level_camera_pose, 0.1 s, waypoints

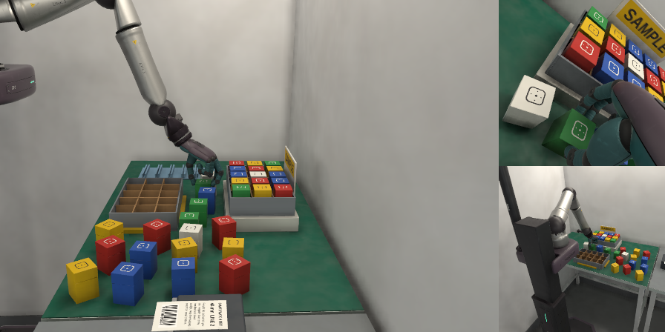R -124 454 1305, 0 100 0, 100 0 0, 41, tips 15 20 124, 24 76 125, 6 76 125, -10 40 64, -21 39 58. Base. Camera 520, 1 29 96, 100 -3 0
R469613576500600500600500500041t500500500i500500500m500500500r500500500l500500500 B500500500

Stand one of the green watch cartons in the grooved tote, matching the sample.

R469613576500600500600500500026t501511498i499495499m500495499r500500499l501500499
